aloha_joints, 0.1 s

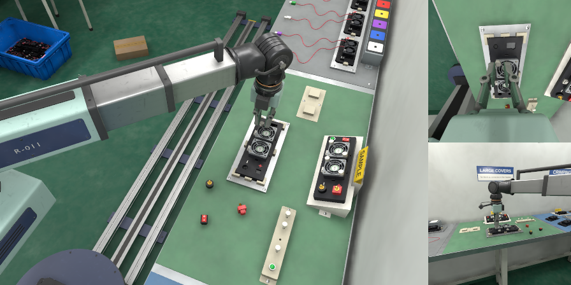R joints 44 90 124 124 1 -89 135, 562 -497 70, 3 -1 -100, 0 -100 1, 17. Torso joints 601. Base. Camera -75 -612 796, 56 23 -79, 37 -93 0
[0.774, 1.579, 0.124, 0.124, 0.011, -1.554, 2.365, 0.17, 0.601, 0.000, 0.000, 0.000]

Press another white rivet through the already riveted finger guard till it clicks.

[0.846, 1.591, 0.119, 0.119, 0.013, -1.567, 2.293, 0.25, 0.601, 0.000, 0.000, 0.000]
